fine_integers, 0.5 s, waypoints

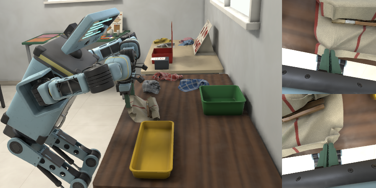R 419 -80 71, 5 0 -100, 5 -100 0, 2. L 416 95 71, 6 0 -100, -1 -100 0, 3. Base. Camera 674 -1431 645, -13 93 -35, 99 11 -6
41900,-7996,7146,31392,814,828,170,41613,9508,7127,-31374,107,-892,274,0,0,0

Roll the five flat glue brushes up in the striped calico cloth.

44663,-8006,10856,31446,821,287,279,44444,9507,10831,-31357,118,-323,327,-6,3,0
